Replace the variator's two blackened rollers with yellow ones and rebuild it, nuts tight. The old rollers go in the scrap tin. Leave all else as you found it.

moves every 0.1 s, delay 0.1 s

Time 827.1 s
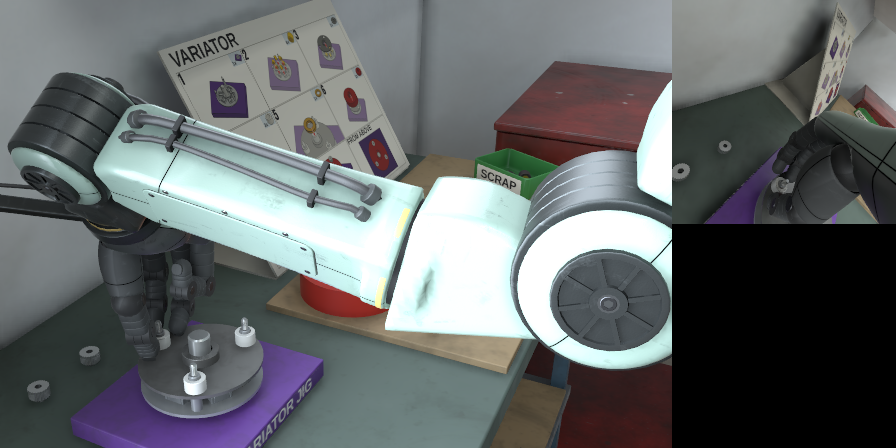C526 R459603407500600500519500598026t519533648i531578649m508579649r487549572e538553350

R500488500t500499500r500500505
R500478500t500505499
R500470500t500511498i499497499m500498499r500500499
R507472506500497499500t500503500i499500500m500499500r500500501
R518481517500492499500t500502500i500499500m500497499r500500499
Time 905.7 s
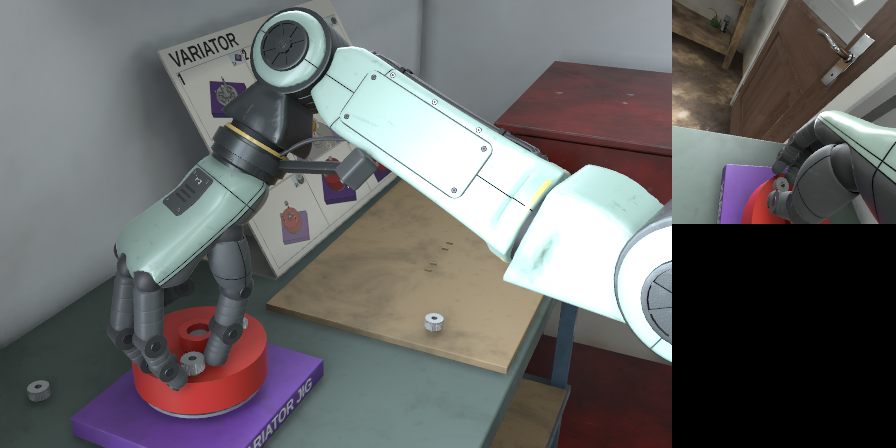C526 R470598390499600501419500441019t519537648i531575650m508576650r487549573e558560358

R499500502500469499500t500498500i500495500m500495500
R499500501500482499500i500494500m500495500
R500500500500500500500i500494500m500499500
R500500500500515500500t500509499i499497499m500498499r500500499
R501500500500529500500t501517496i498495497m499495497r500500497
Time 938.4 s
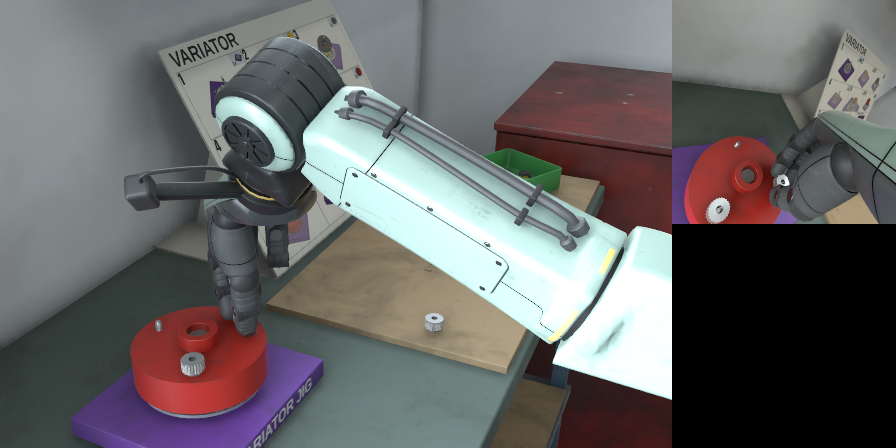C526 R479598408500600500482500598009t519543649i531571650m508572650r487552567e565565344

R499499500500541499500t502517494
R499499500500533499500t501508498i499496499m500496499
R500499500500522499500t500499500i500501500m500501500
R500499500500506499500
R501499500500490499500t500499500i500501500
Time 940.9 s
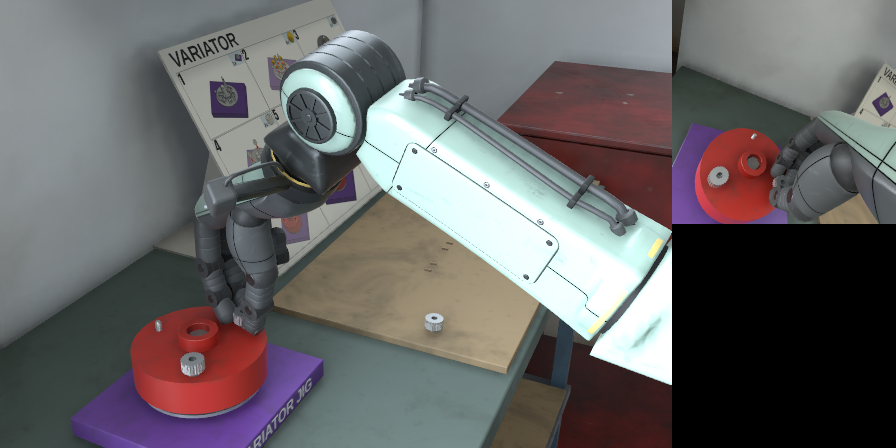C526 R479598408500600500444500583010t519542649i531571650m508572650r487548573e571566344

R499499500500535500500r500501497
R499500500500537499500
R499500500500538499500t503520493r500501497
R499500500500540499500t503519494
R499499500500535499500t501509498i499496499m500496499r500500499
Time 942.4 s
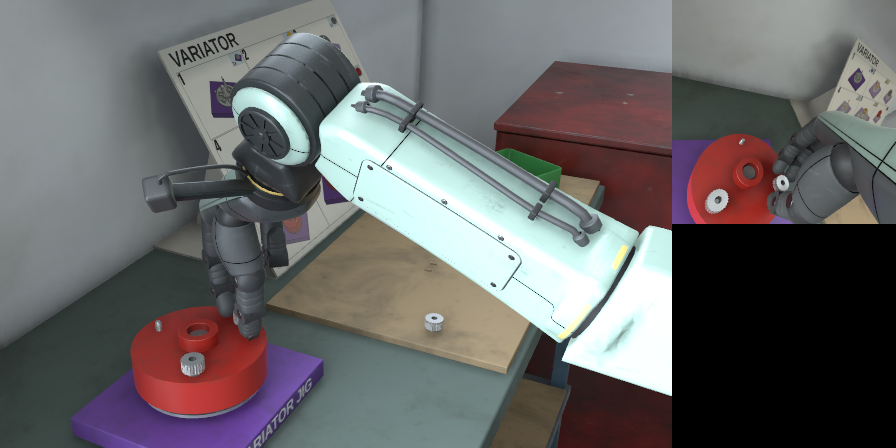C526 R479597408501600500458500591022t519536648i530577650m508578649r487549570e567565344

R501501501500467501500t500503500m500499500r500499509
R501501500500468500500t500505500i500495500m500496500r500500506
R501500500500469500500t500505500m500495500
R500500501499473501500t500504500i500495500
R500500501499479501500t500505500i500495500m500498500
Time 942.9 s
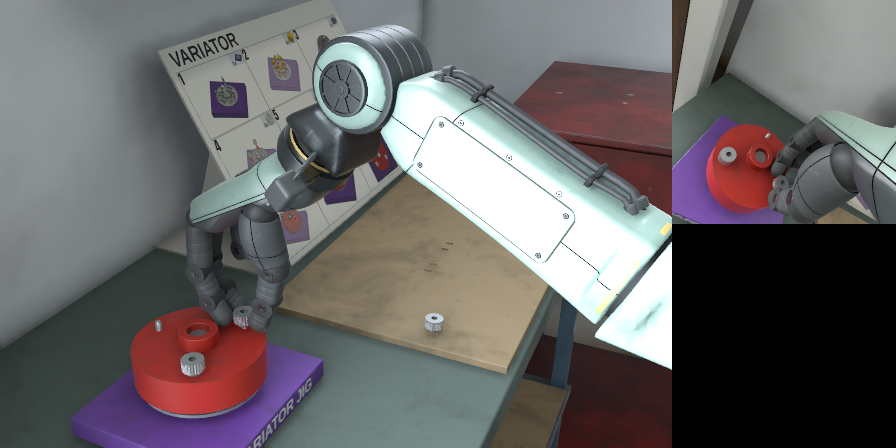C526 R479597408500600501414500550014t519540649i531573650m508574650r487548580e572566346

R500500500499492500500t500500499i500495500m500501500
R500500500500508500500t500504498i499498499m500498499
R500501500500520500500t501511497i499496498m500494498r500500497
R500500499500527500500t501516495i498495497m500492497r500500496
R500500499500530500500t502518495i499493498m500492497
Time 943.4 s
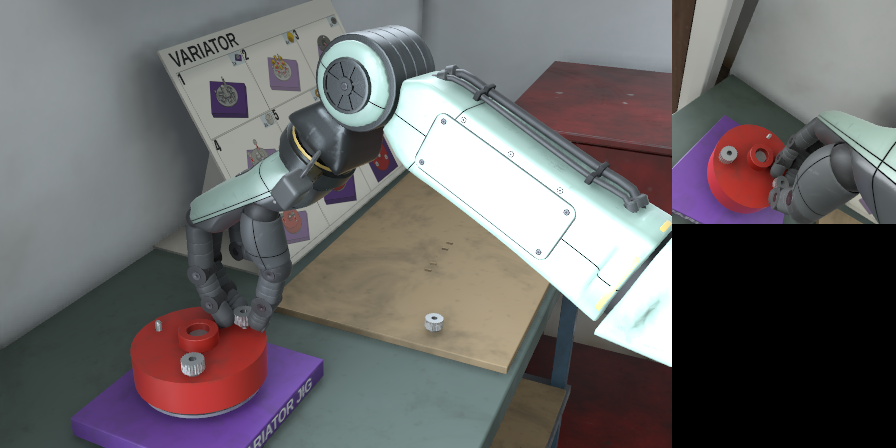C526 R479598408500600500418500557011t519541648i531570650m508573650r487548578e572566346

R499500500500532500500t502518494i498492497m499491496r500500496
R499500500500533500500m499490496
R499500500500533500500r500500497
R500500500500534499500m500491496r500501497
R499500500500536499500
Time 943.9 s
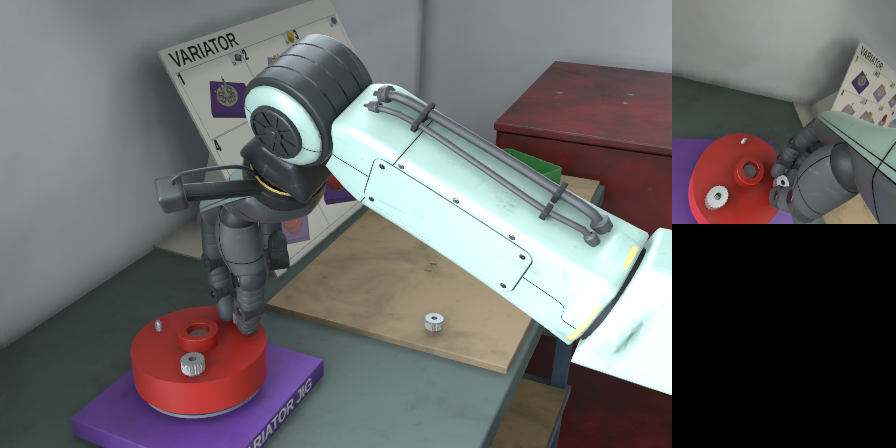C526 R479598408499600500466500594010t519542648i530570650m508572650r487548573e568565344

R499500500500538499500i499491497r500501497
R500500500500540500500
R500499500500535500500t501509497i499496498m500495498r500500499
R499499500500524499500t499500500i499500500m499500500r500500501
R500499500500509499500t500499500i499501500m500501500
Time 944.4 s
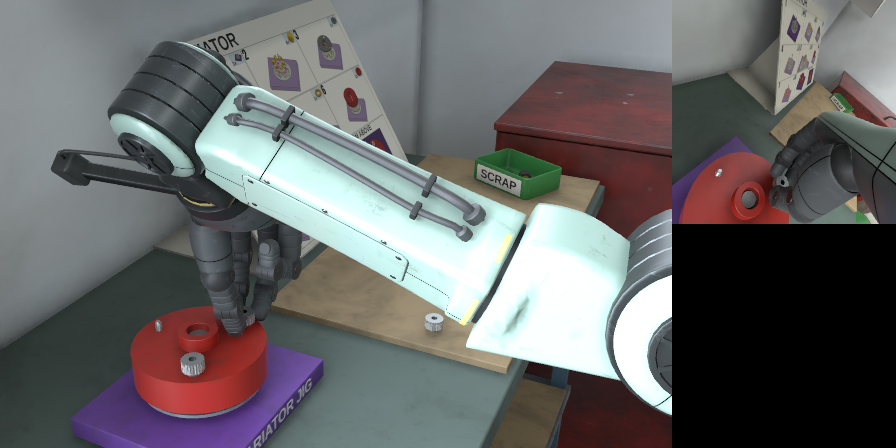C526 R478598408499600500534500594010t519542648i531570649m508573650r487550570e552560347

R501499499500493499500
R501500499499478500500t501499500i500501500m500501500r500500501
R501500500499467500500i500501500
R501500500500461500500t500497500i500503500m500503500
R501500500500461501500t500497500
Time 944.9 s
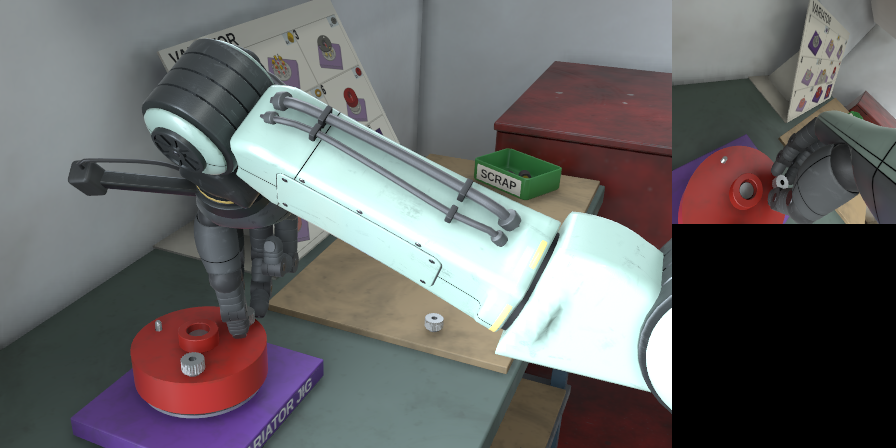C526 R479598408501600499502501600015t520540649i531573650m508575650r487550571e556562346

R501500500500462501500t500498500m500501500
R501500500500464501500t500498500r500499503
R501499500500466501500m500499500r500499506
R500499501500467502500t500503500i500497500m500498500r500499508
R500499501500467502500t500505500i500495500m501495500
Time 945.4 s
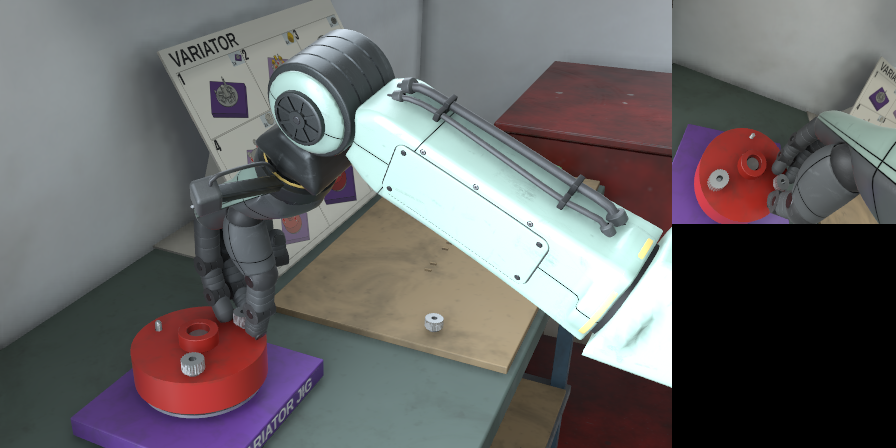C526 R479598408501600500438501579020t519537649i531576650m508576650r487549576e570566344

R501500501500467501500i500495500m500495500
R500499501500471501500t500504500i500495500m500498500
R500500500500479501500t500502499i500498499m500498499
R500500500500487501500t501510497i499495498m500496498r500500498
R500499500500494501500t501516494i498493497m500492496r500500496
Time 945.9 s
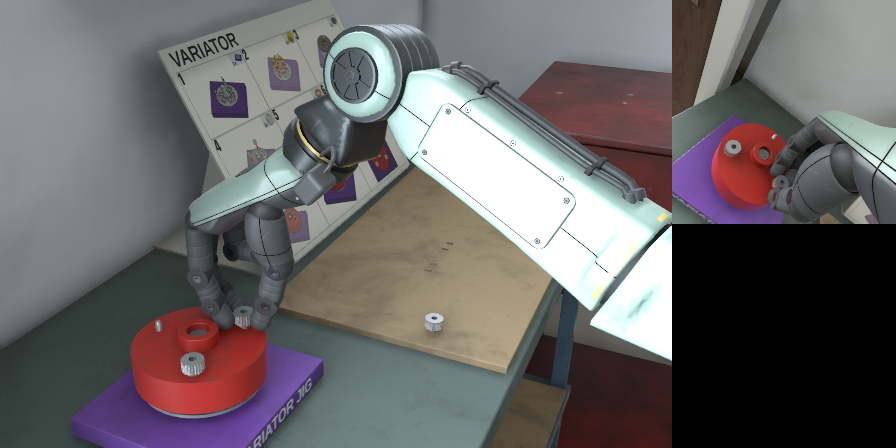C526 R479598408500600500408500539012t520540649i531571650m508573650r487548580e572565347

R500499500t501516495
R500499500500500500500i499493498m500493497r500500496
Rr500500497
R499499500500504500500i499492497r500500497
R499499500500512500500t501515495r500500497
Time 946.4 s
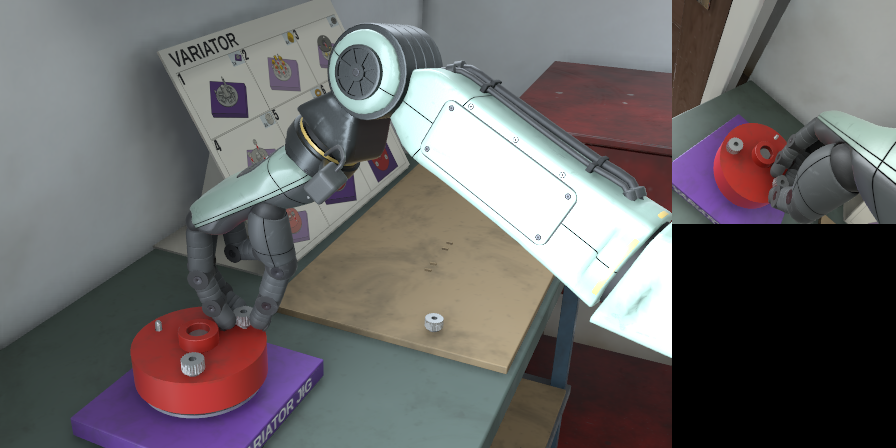C526 R479598408500600500407500537010t520542648i531570650m508572649r487548574e571565348

R499499499500520500500t501517494m499492497r500501497
R499499499500526500500t501518494r500501497
R499499499500530500500r500501497
R499499500500532500500r500501497
R499499500501533500500
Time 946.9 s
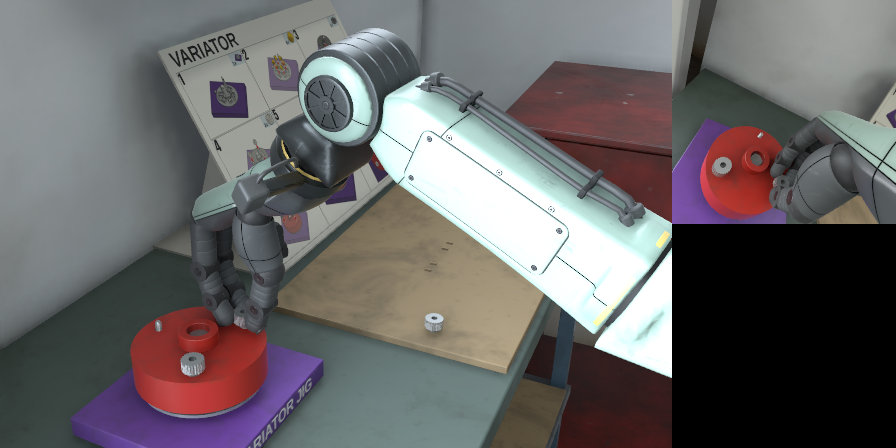C526 R479598408500600499433500574009t519542648i531570649m507572650r487550569e572566344

R499499499501533500500
R499499500500534499500r499502499
R499499500500536499500
R499499500500538499500
R499499500500540499500
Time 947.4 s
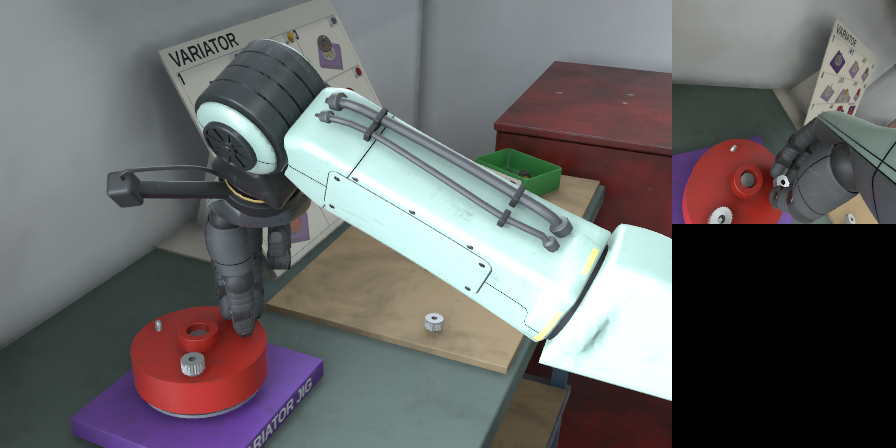C526 R479598408500600500492500600009t519543648i531570649m507572650r486552567e563564344

R499499500500537499500t501509497i499495499m500495498
R500499500500526499500t500501500i500499500m500499500
Rt500499500i500501500m500501500
R501499500500495500500
R501500499500480500500t500500499i500501500m500501500
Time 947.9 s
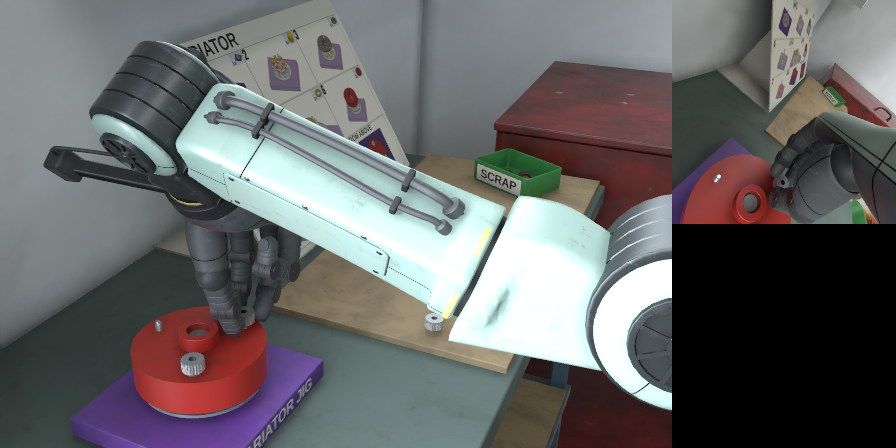C526 R478598408500600500536500593013t519541649i532571650m507574650r486552567e549559348

R501500499500468500500t500499500i500501500
R501500500500462500500t500497500i500503500m500503500
R501500500500462500500t500497500i500503499m500503499
R501500500500463500500
R501500500500465501500i500501500m500501500r501498505
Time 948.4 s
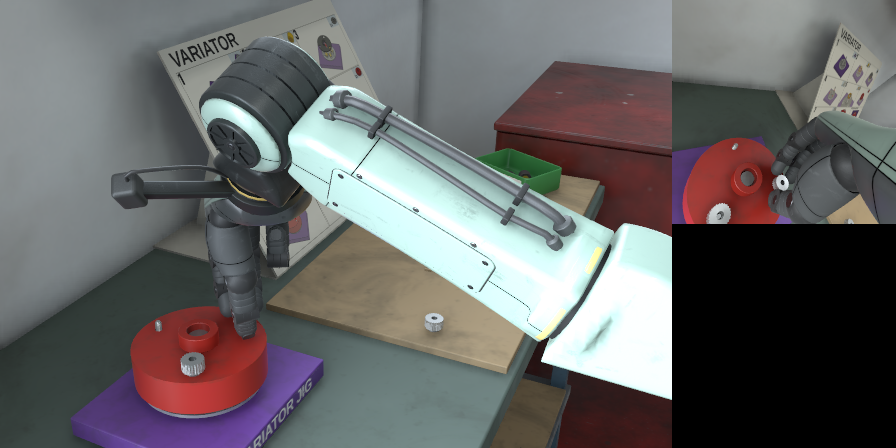C526 R479597408501600500474500597018t519538648i532575649m507576650r486552567e563564344

R501500501500466501500t501499500m500499500r501497508
R501501501500467501500t501501501i499501501r501497512
R501500500499468501500t501503501i499497501m501495500
R501500500499469500500i499496500
R500500501500471501500t500505500i500494500m501495500
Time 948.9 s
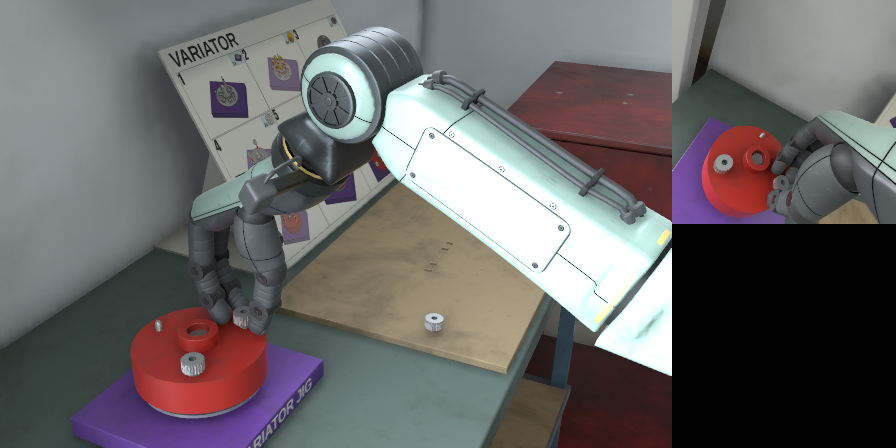C526 R479597408501600500421500562016t520539649i531575650m508575650r487548579e572566345

R500501501500478501500t500505500i500494500m500501500
R501500500499489500500t500501500i500495500
R500500500499504500500t500507498i499498499m499497499r500500499
R500501500500518500500t500513495i498495497m499491497r500500496
R500501499500526500500t501516495i498494497
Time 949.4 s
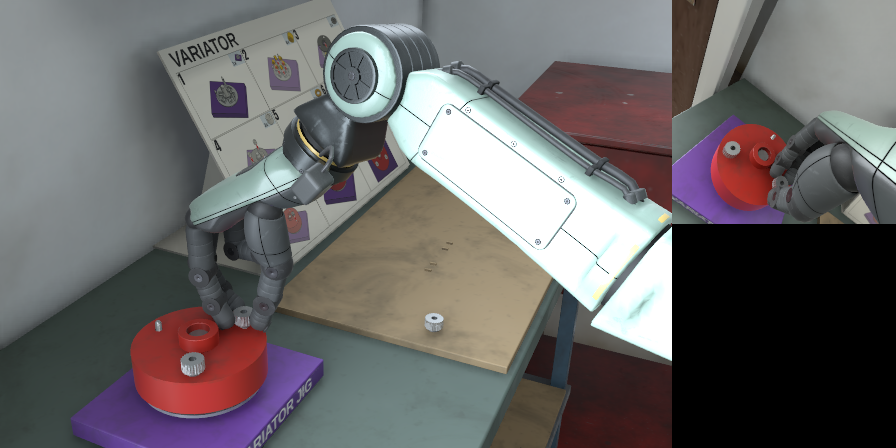C526 R479598408500600500411500546012t520541649i531571650m508573650r487549579e572565347

R500500499500530500500t502517494i499492497m500492497r500500496
R499500500500532500500t502518494i499491497m500491496r500500497
R499500500500533500500r500500497
R499500500501533500500t502518494r500500497
R499500500500534499500r500501497
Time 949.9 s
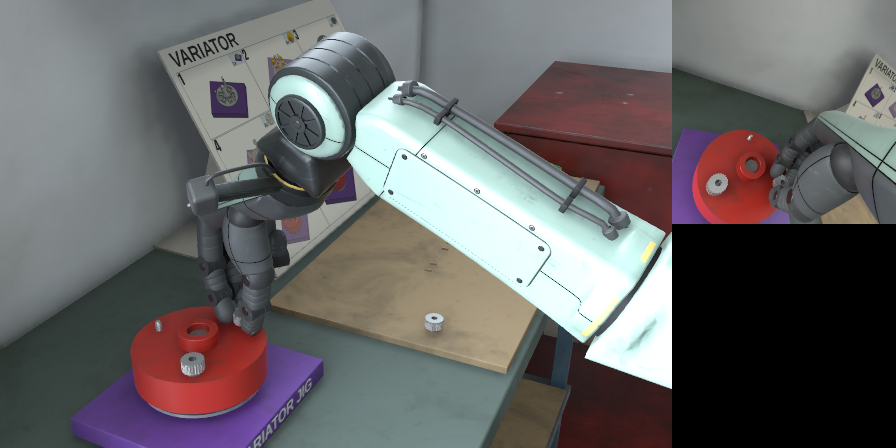C526 R479598408499600500452500588009t519542648i531570650m508572650r487549573e570566344

R499500500500535499500
R499500500500537499500r500501497
R499500500500540499500
R499499500500537500500t501511497i499495498m500494498
R500499500500527500500t500502500i500499500m500499500r500500501
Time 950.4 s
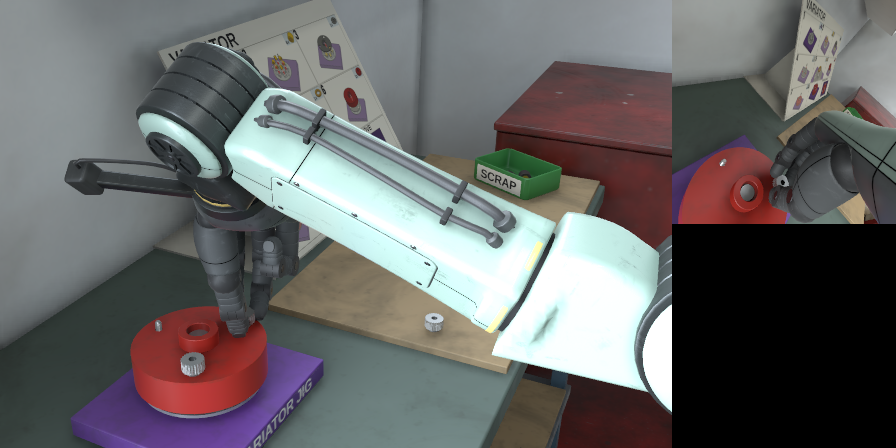C526 R478598408500600500521500598009t519543648i531570650m508572650r487550569e556562346

R500499500499513499500t500499500i500501500m500501500r500500502
R500500499499496499500
R501500499500481500500t500499499i500501499m500500499
R501500500500469500500i500501500m500501500
R501500500500462500500t500496500i500503500m500504500
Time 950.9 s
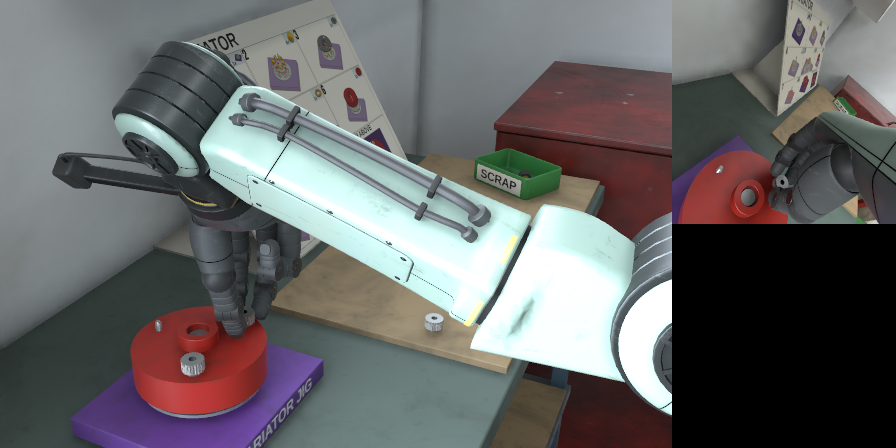C526 R479598408500600500519500598014t519540648i532572650m508574650r487550571e553560347

R501500500500461500500i499504500m500504500
R501500500500462501500i500503500r500499501
R501500500500464501500i500501500m500499500r500499504
R501500500500466501500r500499506
R500500500500467501500t500502500i499499500r500499507
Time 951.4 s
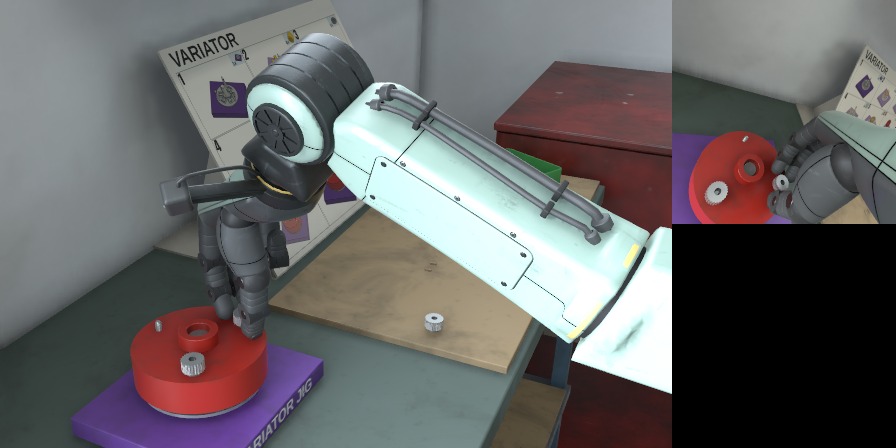C526 R479598408501600500451501587020t519537649i532576650m508577650r487549574e568565344

R500499501500468501500t500505500i499496500m500496500
R501500501500468501500i499495500m500495500
R501500501499470501500t500504500m500495500
R500500501499477501500t500499500m501500500
R500500500500487501500t501506498m500498499
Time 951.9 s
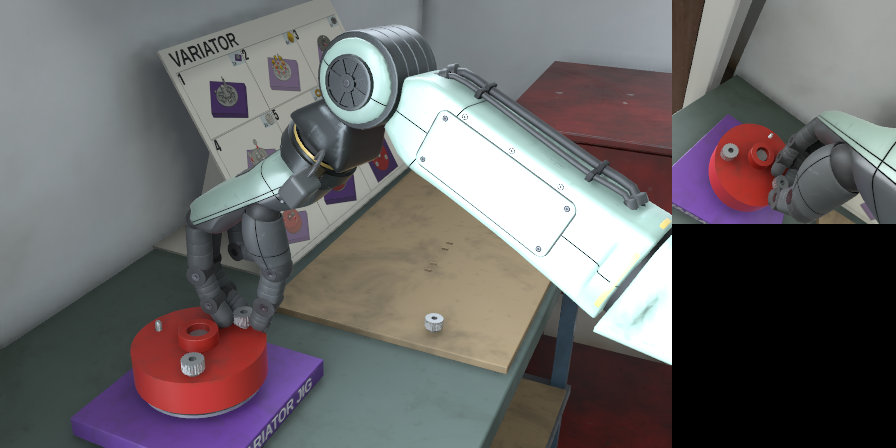C526 R479598408500600500411500545013t519540649i531572650m508572650r487548579e572566346

R500500499500503500500t501513496i499495498m500496498r500500497
R500500499499517500500t502520493i499492497m499492496r500500496
R499499499500525500500i499492497m499492496
R499499500500530500500i499492497m500491496r500500496
R499499500500532500500
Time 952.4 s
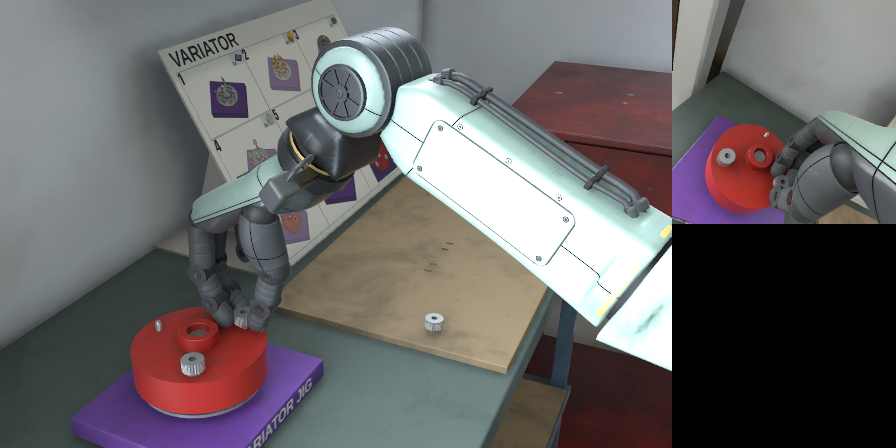C526 R479598408500600500422500563010t519543648i531571649m508572649r487548576e572566345

R499499500501532500500r500500497
R499499499501533500500r500501497
R499499499500535500500
R498499500500536500500r500501497
R498499500500537499500
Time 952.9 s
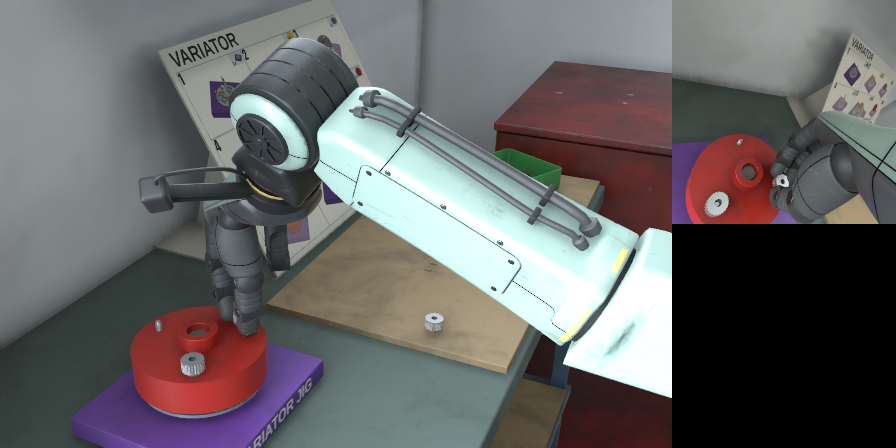C526 R479598408499600500476500597010t519543648i531571649m509572649r487549571e567565344

R498499500500540499500t502517495r499501498
R498499500500539499500t502511497i499495499m499494498r500501499
R499499500500528499500t500503500i500499500m500499500r500500501
R499499500500514499500t500500499i500501500m500501500
R500499500500498500500t500499500
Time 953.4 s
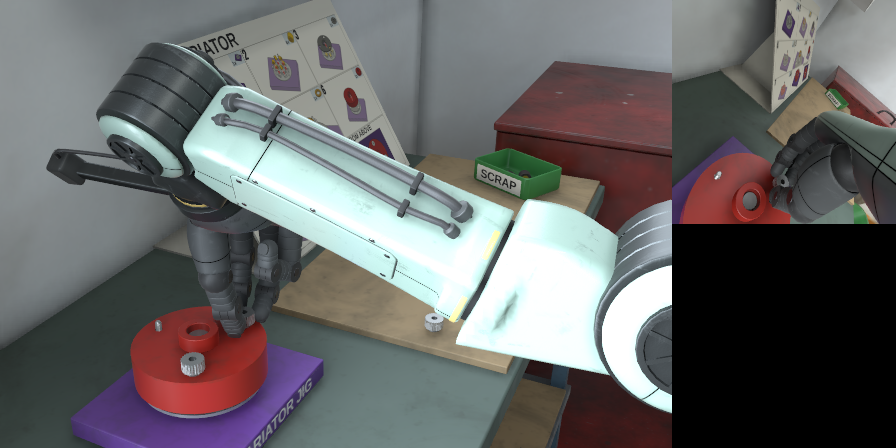C526 R478598408500600500537500593011t519542648i532572650m508573650r487550569e551559347

R501499500500483500500i500501499m500500499
R501500500500470500500t500499500i500501500m500501500
R501500500500463500500t500498500i500502500m500502500
R501500500500462500500t500498499
R501500500500462500500
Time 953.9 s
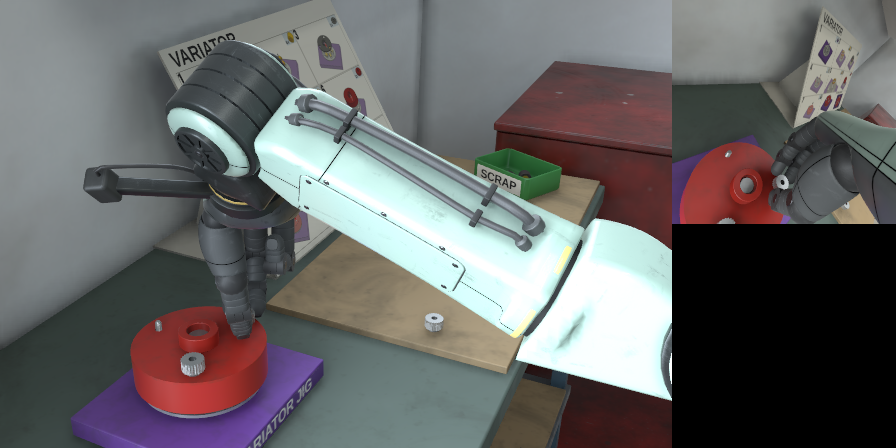C526 R479598408500600500491500600016t519540648i532574649m508576650r487550570e560563345

R501500500500464501500t500499500r500499503
R501500500500466501500t500498501i499501500r500499506
R501500500500467501500i499500500m500499500r500499509
R501500501500468501500t501502501i499496501m500495500
R501501501499468501500t501504500i500497500
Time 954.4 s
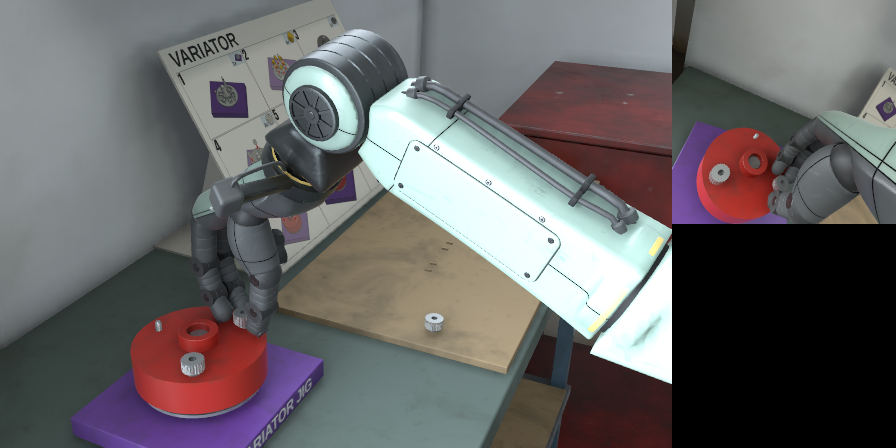C526 R479598408500600501431500573019t519537648i531575650m508576650r487548577e571566344

R500500501499470500500t500505500i500496500m500495500
R500500500500477500500t500505500i500494500m500501500
R500500500500484501500t500504499i500497499m500498499
R500500500499492501500t501511496i499495498m499495497r500501497
R500500500499498500500t501518494i498493497m499490496r500500496
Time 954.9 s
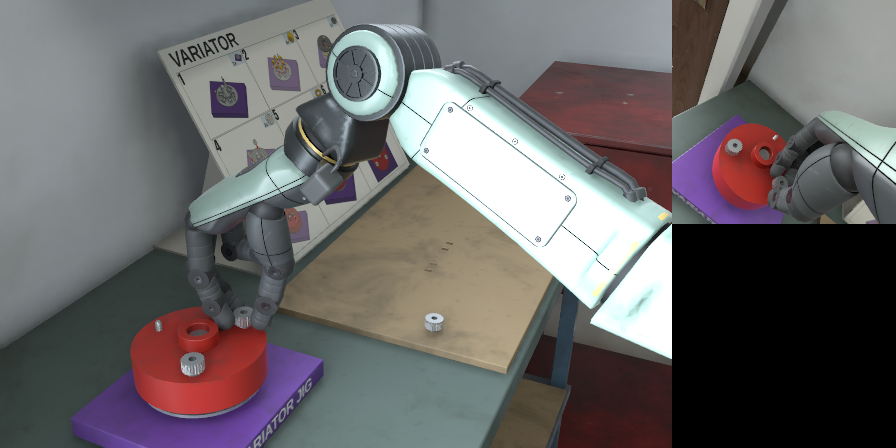C526 R479598408500600501407500536012t520540649i531571650m508573650r487548579e572565348

Rt501515495m499492497
Rt500511496i499495498m500494497r500500497
R500500500500502500500r500500497
R500500500500509500500r500500497
R500499500500518500500m500494498r500501497
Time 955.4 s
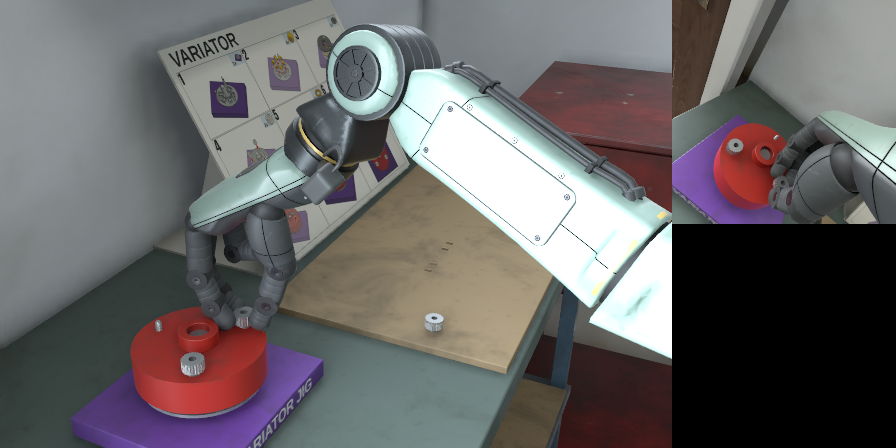C526 R479598408500600500408500539010t520541648i531570649m508572649r487549574e571565348

R500499500500525500500t501512497r500501497
R500500500500529500500r500501497
R500500499501532500500t501515495i499494498m500492497r500501497
R500500499501532500500t501517494i499493497m500491496
R499500500500532500500r500501498
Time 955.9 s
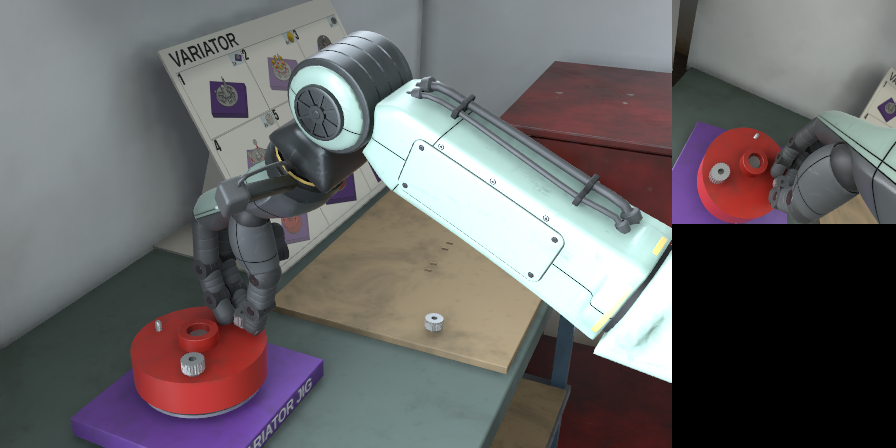C526 R479598408500600500439500580010t520542648i531570649m508572650r487550569e572566344

R499499500500534499500r499501499
R499499499500536499500i498493498
R499499500500537500500
R499499500500539500500
R499499500499538499500t501512496i499495498m499493497
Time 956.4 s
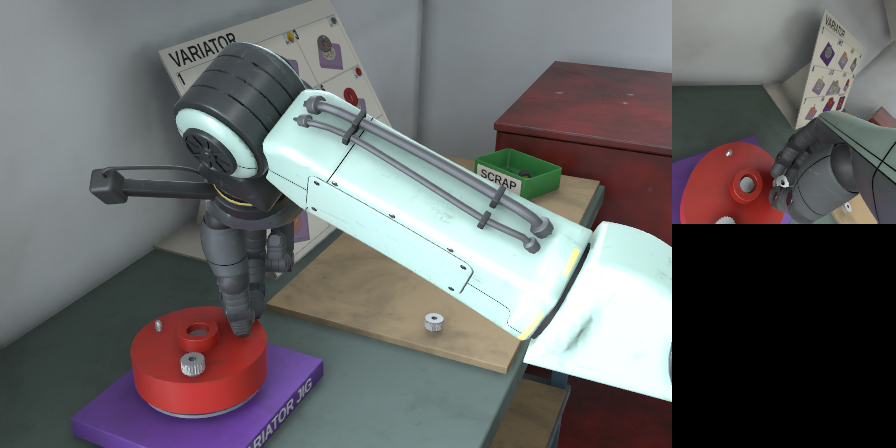C526 R479598408499600500503500600010t520542648i531570649m509572649r486551568e561563345

R500499500499529499500t500503499i500498499m500498499
R500499499500516500500t500499500i500500499m500501500
R500499499500499500500i500501500
R501499499500484499500t500499500i500501500
R501500500500471500500t500499500i500501500m500501500
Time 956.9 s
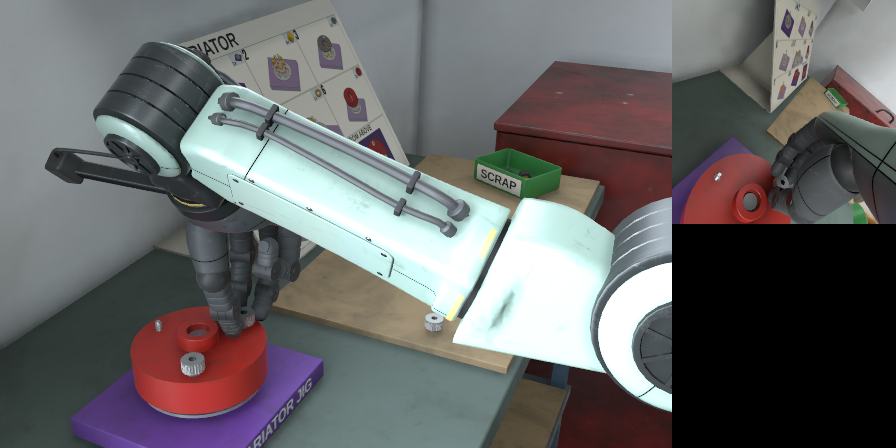C526 R478598408500600500532500595013t520541648i531572649m509574650r486551568e550559348

R501501500499463500500t500498500i500502500m500502500
R501500500500461500500t500498500
R501500500500462501500
R501500500500464501500t500499500r500499503
R501500500500465501500t500498500i499501500r501498507
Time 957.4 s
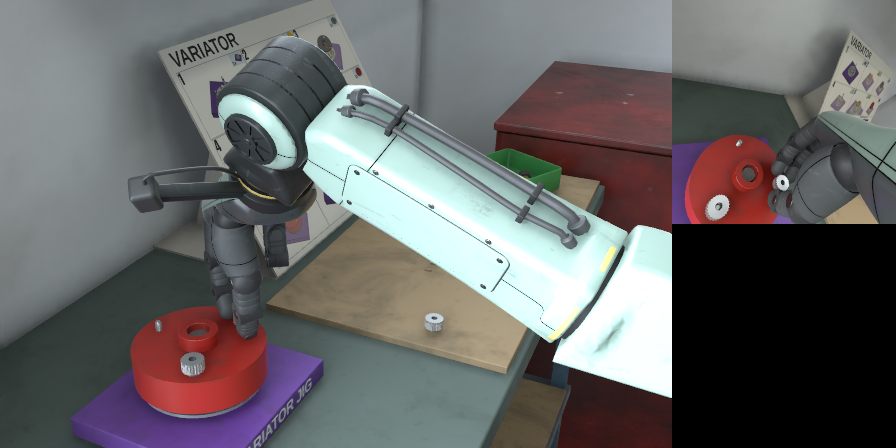C526 R479598408501600500465501594018t519538648i532574649m509576650r486551568e565565344

R501500500500466501500t500499501m500499500r501497512
R501500501500468501500t500503501i499497501m500495500
R500500501500468501500
R500500501500469501500t500506500i500496500m500495500
R500500500499476501500t500503500i500494500m500501500
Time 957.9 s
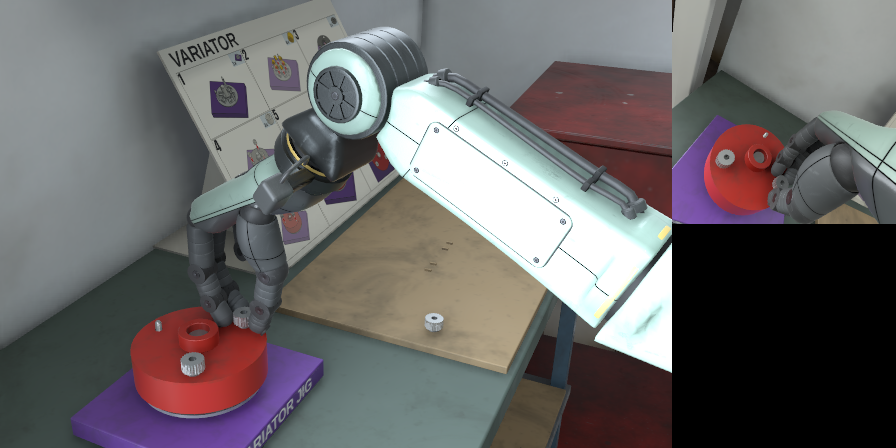C526 R479598408501600501416500555014t520540649i530573651m509573650r487548580e572566345

R500500500499485501500t500505498i500497499m499498499r500500499
R500500500500500500500t501512496i499494498m499494497r500501497
R500500499500514500500t502518494i498492497m499490496r500500496
R500499499500524500500t501515495i499493497m500493497r500500496
R500499499500529500500r500500497
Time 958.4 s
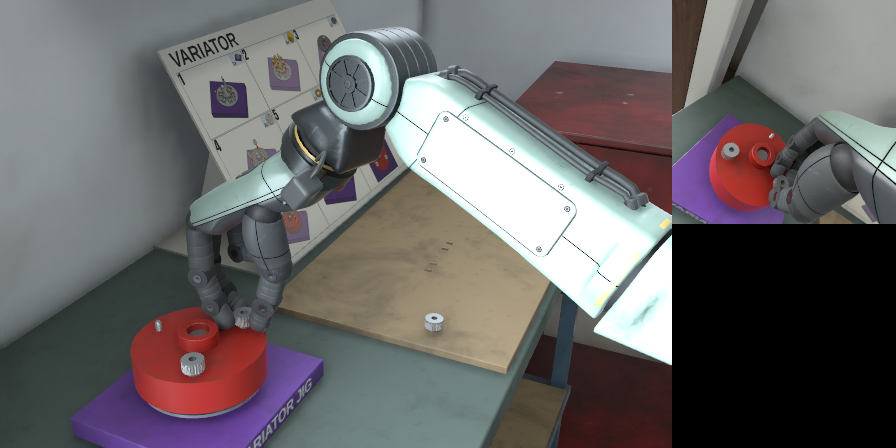C526 R479598408500600500414500552010t519542648i531570650m508572650r487548577e572566346

R499499499500532500500t502516495i499492497m500492497r500500497
R499499499500533500500t502518494i498491497m500490496r500500497
R499499500500533500500r500500497
R499499500501534500500r500501497
R499499499501536500500t503518494m499490496r500501497
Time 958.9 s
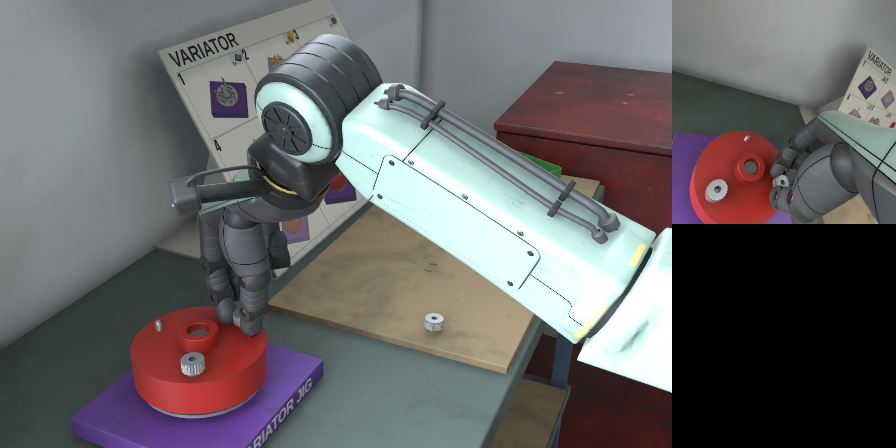C526 R479598408500600499460500592010t519542648i531570650m509572650r487549572e569565344

R499499499500537500500
R499499500500539499500r500501497
R499499500500540499500t502513496i498493498m500493497r500501499
R499499500500531499500t500505499i499498499m500498499
R499499500500518499500t499500500i500501500m500501500r500499502
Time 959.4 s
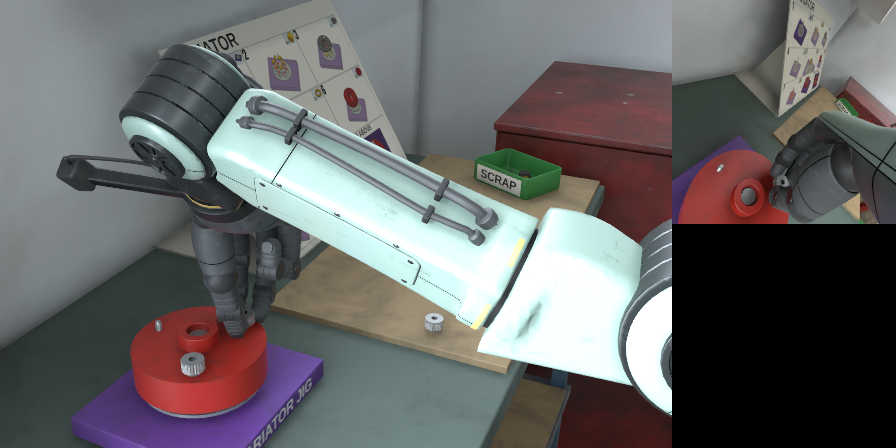C526 R479598408499600500529500596010t520542648i531571650m508572650r487550568e554561347

R500499499500501500500t500499500
R500499499499486500500i500501500m500501500
R501499500499473500500t501499500
R501500500500464500500t500497500i500502500m500503500
R501500500501461500500t500496499i500503499m500503499
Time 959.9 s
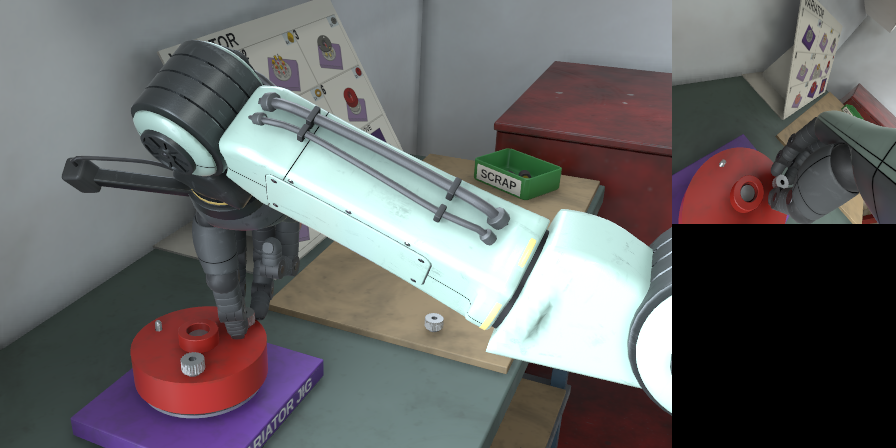C526 R479598408500600499509501600014t520540649i531573650m508574650r487549570e555561346

R501500500500462500500m500504499
R501500500500464501500t500498500i500502500m500501500r500500502
R501500500500466501500r500499505
R501500500500467501500t500499501i499501501m500500501r500499509
R501500501500467501500t500502500i499497500m500497500
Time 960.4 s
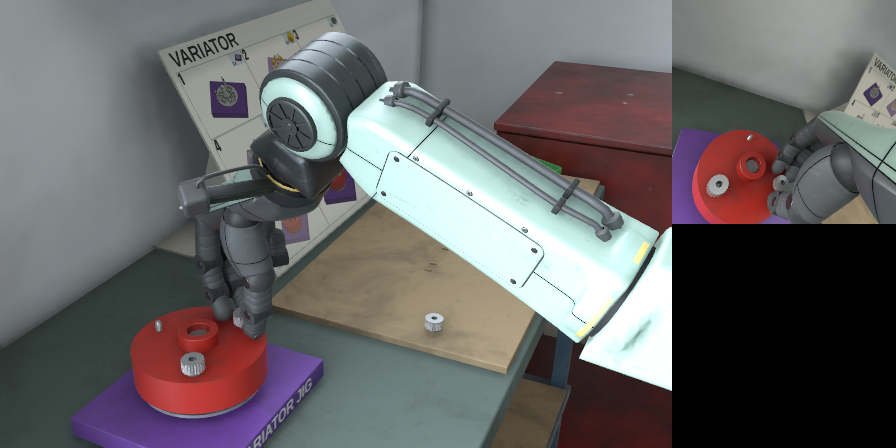C526 R479598408501600500443500582021t519536648i531576650m508577650r487548574e569565344

R501501501500468501500t500504500i500495500m500495500
R501500501499470501500t500505500i500494500m500494500
R500500501499475500500t500504500i500495500m500495500
R500500500500483500500t500504500i500494499m500500499
R500500500500498500500t501505498i499497498m500497498r500500499
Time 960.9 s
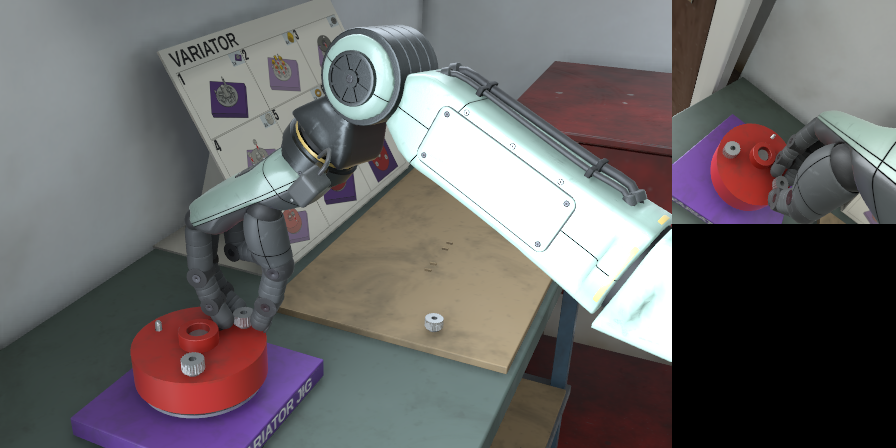C526 R479598408500600500409500541013t519540649i531571651m508572650r487548580e572565347

R500500500499513500500t501513496i499494498m500494497r500500497
R500500499500524500500t502519493i498492497m499490496r500500496
R500500499500529500500t502516495i499493498m499492497
R500500499500531500500t502517494i498492497m499491496r500500496
R500500500500532500500
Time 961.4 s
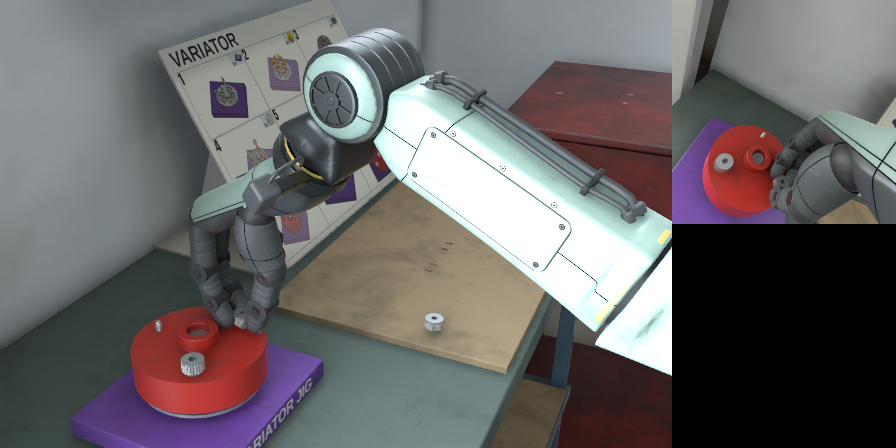C526 R479598408500600499428501569010t520542648i531570650m507572649r487548576e572566345

R499500500501533500500r500500497
R499499500501534500500m500491497r500501497
R499499500500535500500
R499500500500536499500t501516495r500501497
R499500500500539499500
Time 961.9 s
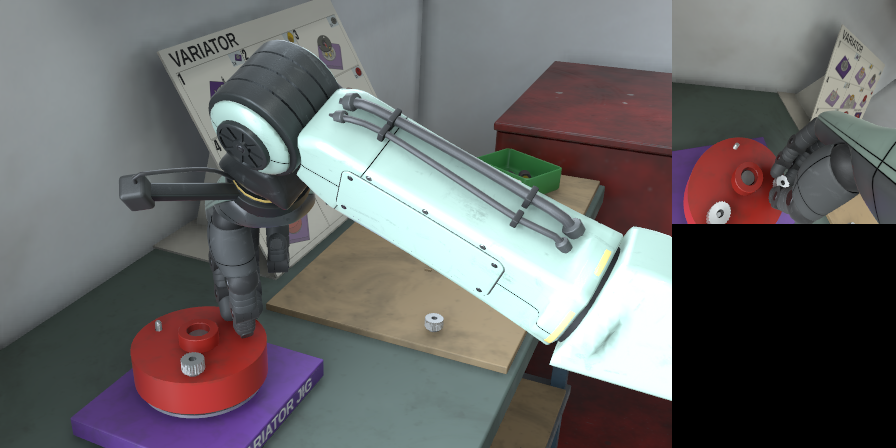C526 R479598408499600500485500599010t520542648i531570650m508572650r487549571e565564344

R500499500499540500500t501513496i499493498m500493497r500501498
R500499500499531500500t500505498i500497499m500497499r500500501
R500500499500518499500t500500499i500501500m500501500
R500499499500502499500t500499500
R500499499500487499500i499501500m500501500
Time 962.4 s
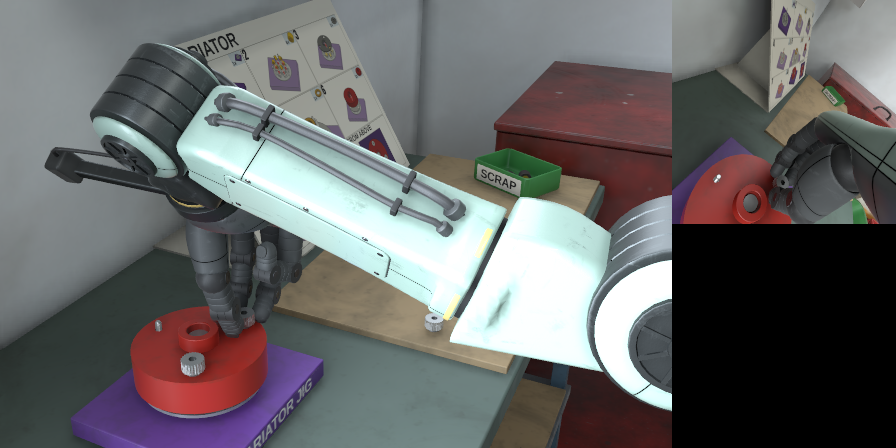C526 R478598408500600500538500593012t520541648i531571650m508573650r487549570e550559348

R501500500499473500500t500499500
R501500500499464500500t500498500i500502500m500502500
R501500500500462501500i500502499m500503499
R501500500500462501500t500498500
R501500500500463501500t500499500i500501500m500501500r500500501
